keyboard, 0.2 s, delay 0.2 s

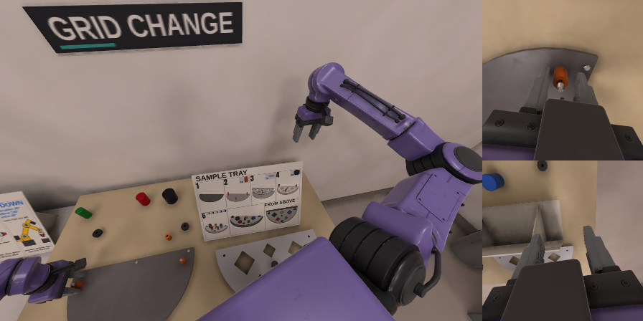R 240 404 477, 0 100 0, 97 0 25, 58. L -568 697 50, -5 100 0, -26 -1 97, 37. Base. Camera 734, 0 75 66, 100 0 0

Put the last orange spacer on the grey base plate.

L> d29 r20 w16 e1
